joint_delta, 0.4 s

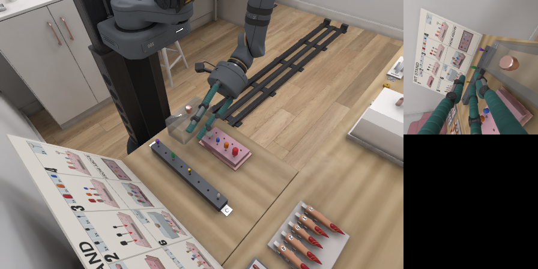R joints -26 16 54 131 -108 76 12, 488 -148 91, 8 -90 -43, -90 12 -42, 28. Torso joints 713. Base. Camera 805 -410 577, -46 43 -78, 71 70 -4

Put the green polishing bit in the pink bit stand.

R544617356607372344516500
